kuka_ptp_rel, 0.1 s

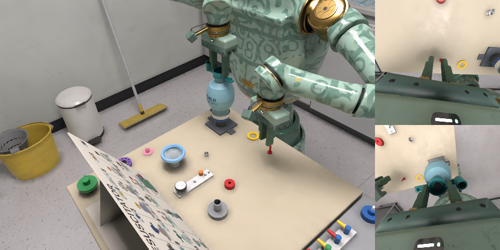R joints 119 4 -92 111 138 -100 -43, 332 50 225, 0 0 -100, -1 -100 0, 43. L joints 56 67 -51 137 118 -122 -85, 357 275 103, 0 -1 -100, -17 -98 1, 20. Torso joints 264. Base. Camera 881 707 712, -41 -66 -63, -80 59 -10

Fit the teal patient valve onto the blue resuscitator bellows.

R: PTP_REL {A1 -0.36, A2 -0.06, A3 -0.23, A4 0.10, A5 -0.53, A6 0.20, A7 0.06}
R: GRIP(32.8)
